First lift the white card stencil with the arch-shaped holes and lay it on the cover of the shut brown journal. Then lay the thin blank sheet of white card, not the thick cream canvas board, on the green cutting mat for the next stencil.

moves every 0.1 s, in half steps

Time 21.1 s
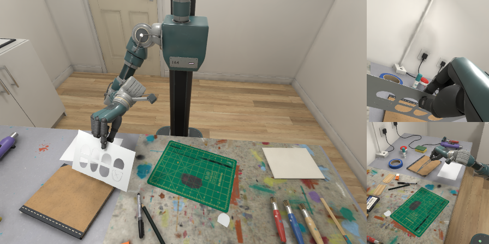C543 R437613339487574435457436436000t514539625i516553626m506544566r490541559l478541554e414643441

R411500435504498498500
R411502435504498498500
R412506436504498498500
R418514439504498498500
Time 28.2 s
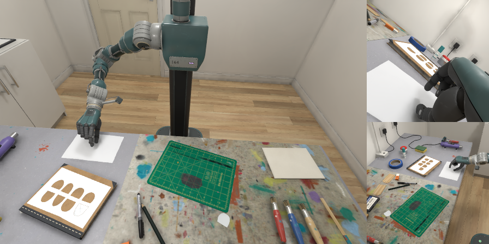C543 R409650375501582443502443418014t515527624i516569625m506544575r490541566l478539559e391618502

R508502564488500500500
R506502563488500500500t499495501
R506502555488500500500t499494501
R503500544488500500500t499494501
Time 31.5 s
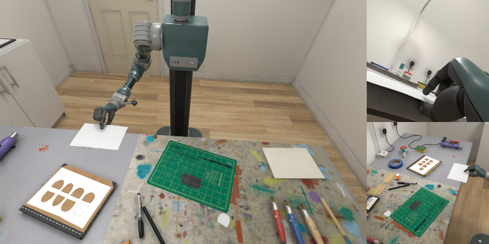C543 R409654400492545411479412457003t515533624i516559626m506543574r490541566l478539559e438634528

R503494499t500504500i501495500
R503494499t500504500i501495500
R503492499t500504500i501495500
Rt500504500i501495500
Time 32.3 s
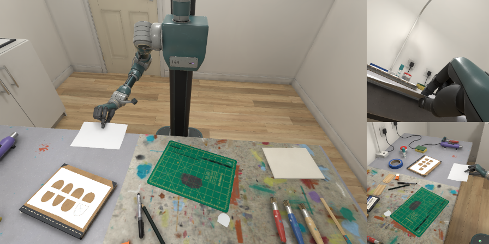C543 R409653400492545411479412457000t515539626i517552626m506543575r490541566l478539559e439633529

Rt501507498m500500499
Rt501509497i500492498m500500497r500500497l501501498
hold
Rt501509497m500500497r500500497l501500497
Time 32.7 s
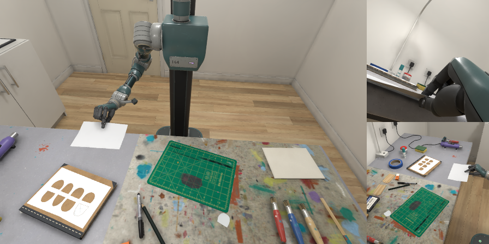C543 R409653400492545411479412457000t514539626i516552626m506544572r490541563l479540558e439633529

Ri501493498m500500497r500500497l500500498
R502496497m500500497l500500498
R504486490503500499500m500500497r500501497l500501498
R504474482507500500500i501493498m500500497l500501498
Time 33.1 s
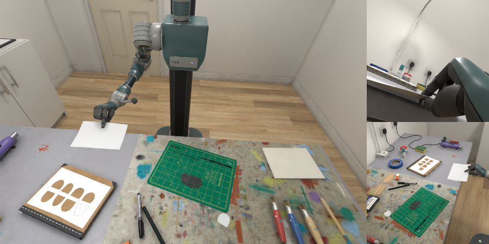C543 R409651399492546412479413456000t514538626i517551626m506544568r490541560l479540555e439634529

R504462472510500499500
R504450463513500498500
R505436454514500500500
R508426449517500499500
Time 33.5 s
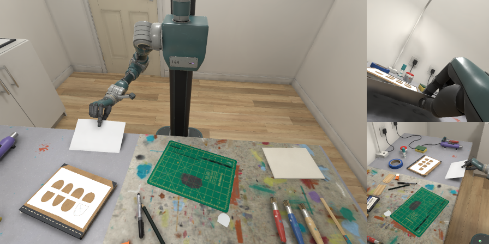C543 R410641392493554416478417449000t514539626i517551626m506544566r490541559l478541554e434635526

R509422444517502499500
R508424446517502499500
R507432450516500501500
R506442459514500500500
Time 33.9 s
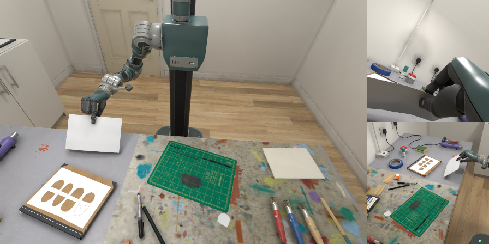C543 R412627381493563423478424439000t514539625i517551626m506544566r490541559l478541554e424641513

R506454468512500500500
R504470479507502500500
R504486490
hold
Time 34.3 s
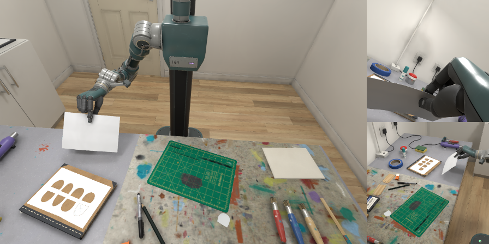C543 R412621378493567426477427436000t514539625i517552626m506544566r490541559l478541554e418643504

hold
hold
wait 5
R516498489
R532496475503502499500
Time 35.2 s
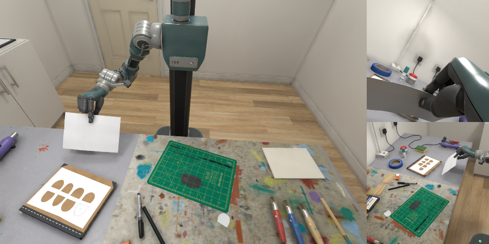C543 R414621377493567426477427436000t514539625i517552626m506544566r490541559l478541554e419643503

R550492461503504499500
R563492452504506500500
R581490449504506500500e555548400
R594488448506506499500e571546393
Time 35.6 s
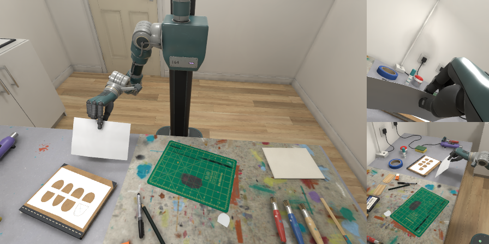C543 R427620367491569428474429435000t514539625i517552626m506544566r490541559l478541554e427653486

R602486450506508499500e583538394
R605486452506508499500e562522397
R607486456506508499500e529506400
R605488459506508499500e508494399
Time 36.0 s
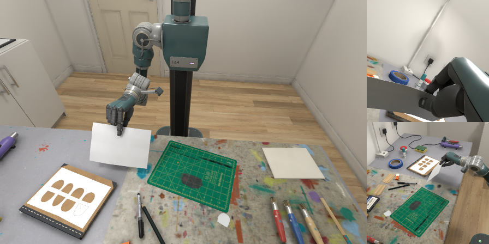C543 R448618357488572432469432433000t514539625i517552626m506544566r490541559l478541554e440658465

R606490462506508499500e505486397
R608492466506508499500e509480395
R611496470507508497500e514474394
R613498474507508497500e520468395
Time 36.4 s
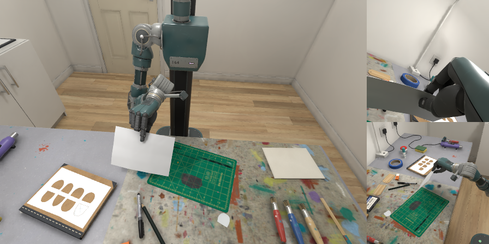C543 R469617350485575436464435433000t514539625i517552626m506544566r490541559l478541554e442654444

R614500479506508499500e532464400
R613502481506510499500e560470419
R615504482506508499500e588476442
R617504483508508498500e589472447
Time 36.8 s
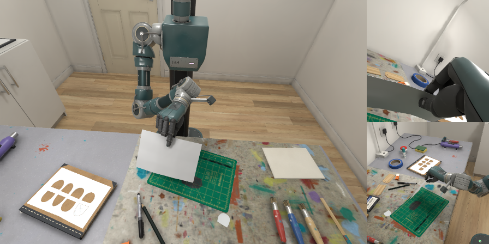C543 R492617346481578440459438433000t514539625i517552626m506544566r490541559l478541554e453648428

R614508484508508498500e568458436
R605512483506508499500e547446428
R581528487504506498500e526454443
R559540492504504498500e510466461
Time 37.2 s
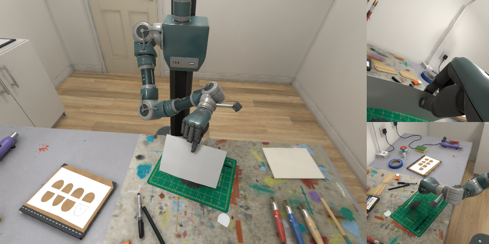C543 R511622343479580444455441432000t514539625i517552626m506544566r490541559l478541554e464639415

R528544494e489480476
R509540496e477486484
R503538514e475494491
R511538535e483498497
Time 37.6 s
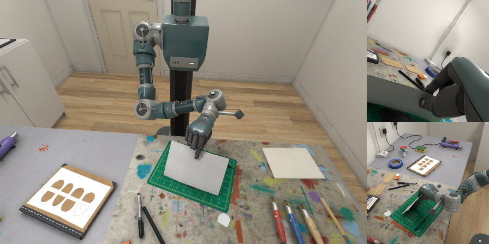C543 R514630344479581445455442432000t514539625i517552626m506544566r490541559l478541554e461636412

R515538544e493508507
R515540540e499516516
R514542535t501505498i501497499m500500502r500500501l501500501
R513544529t501498499i500504500m500500505r500498503l501499504
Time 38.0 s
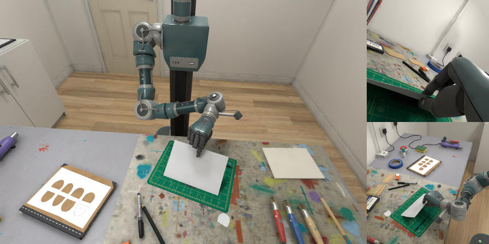C543 R517638352479581445455442432000t515539625i517552626m506543568r490541560l479541554e460639414

R506548520503500499500t501493499i499509500m500500506r500497504l500500503
R502552513508500498500t500501500i499502500m500500506r500498504l500500503
R499540509515500495500t500497500i499505500r500500502l500500502
R500520507519500493500r500501501
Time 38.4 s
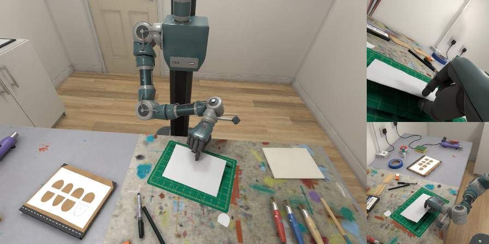C543 R517647354481585451453448428000t515536625i516558626m506543574r490539564l479540558e460642419

R502506508520500491500t500492499i499508499r500501501e500490488
R502500508521500492500t500499500i500501500r500501501l500499501e498482477
R504498509520500494500t500495500i499505500r500501501
R503498514519500493500t500493500i499507500e505492492
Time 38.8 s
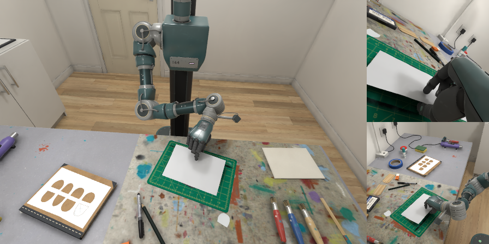C543 R518648356486592463451461422008t515530625i515563625m506544575r490540565l478539559e461641416

R508500521512500496500r500500501e512506507
R509498527i500504500e519518523
R513500529e526524535
R510498525i500501500e522520533
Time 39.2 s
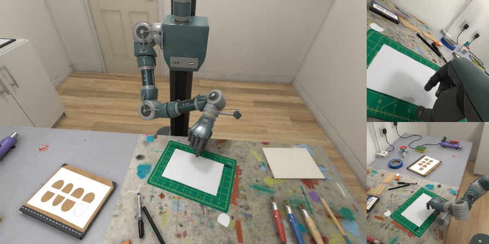C543 R519648361487593467451465420016t515525624i515569625m506544575r490540566l478539559e464643420

R507498516e513512520
hold
hold
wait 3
R500500504
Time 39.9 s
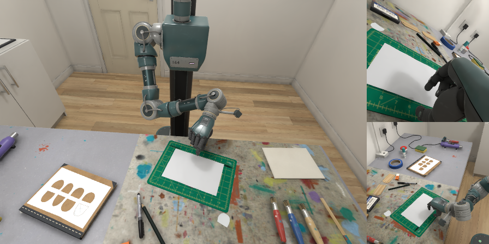C543 R520648363487593467451465421017t515524624i515569625m506544575r490540566l478539559e465645423

hold
hold
hold
R500488507500498500500t500497500i500503500e503504507
R499476516500494500500t500491500i500508500e505508515
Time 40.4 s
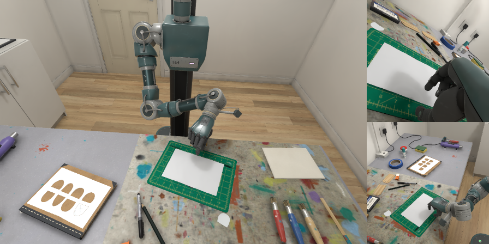C543 R520647363487593467451465420018t515524624i515570625m506544575r490540566l478539559e465645423

R500460526500488500500t500486500i500513500e505512519
R497450531497482501500t500488500i500512500e500512519
R489442536493476503500i500507500e486508510
R483436539491472506500e471504501
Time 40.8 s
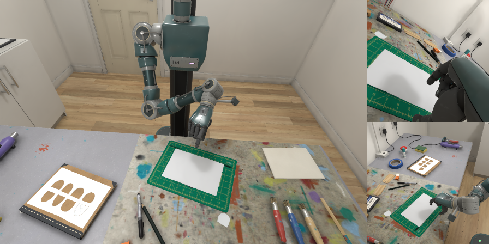C543 R519638369491593463461463416038t514510624i515584625m506544575r490540566l478539559e465647427

R476436539488470509500e465502499
R475436536488468509500e471510513
R474442534488470509500e482518529
R475444532489472507500e484514525
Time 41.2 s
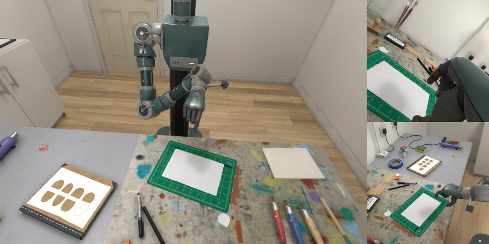C543 R514625376495589454481454413039t514509624i515584625m506544575r490540566l478539559e460649429

R479452527489476507500
R482460522491480506500
R489472517492484505500
R494480513496490502500
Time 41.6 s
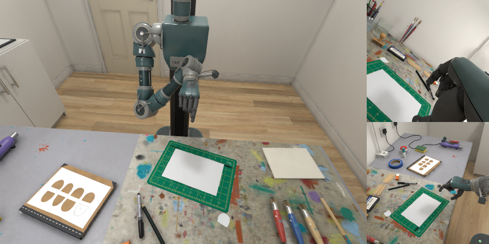C543 R510616380498585448496448415039t514509624i515584625m506544575r490540566l478539559e455649429

R497490508
R501496503499498502500
R502500501
hold
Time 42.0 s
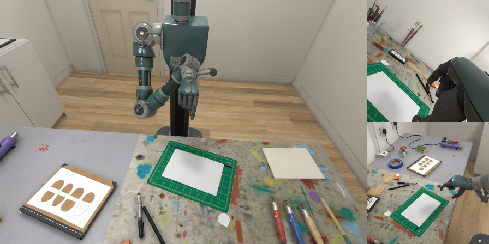C543 R509615380499585447499447415039t514509624i515584625m506544575r490540566l478539559e454649429

hold
hold
hold
hold
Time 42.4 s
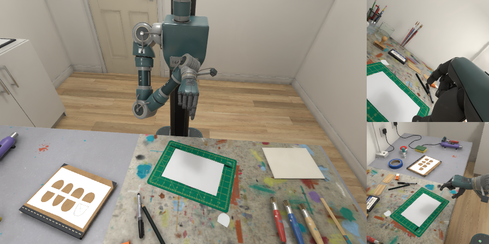C543 R509615380499585447499447415039t514509624i515584625m506544575r490540566l478539559e454649429

hold
hold
hold
hold
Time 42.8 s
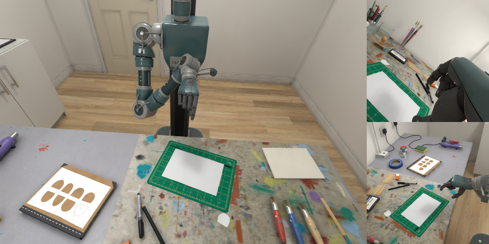C543 R509615380499585447499447415039t514509624i515584625m506544575r490540566l478539559e454649429

done
